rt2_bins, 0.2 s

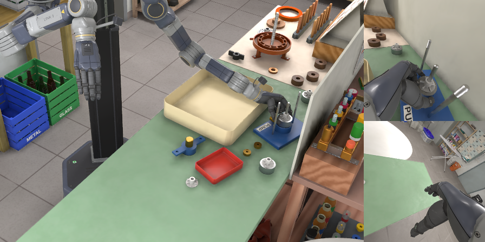R 573 -55 394, 0 0 -100, 100 0 0, 96, tips 15 -12 123, 21 106 124, 4 106 125, -13 107 122, -28 104 102. L 446 680 69, 68 35 -64, 46 -89 0, 37, tips 15 -11 124, 15 -82 125, 6 -43 74, -10 -40 66, -22 -38 59. Base. Camera 1816 -83 1268, -75 19 -64, 21 98 5

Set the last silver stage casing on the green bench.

0 128 128 128 128 128 128 0 128 128 128 128 128 128 128 128 128 128 128 128 128 128 128 128 128 128 128 128 128 203 129 117 126 129 139 126 128 128 127 128 128 126 129 127 127 128 128 128
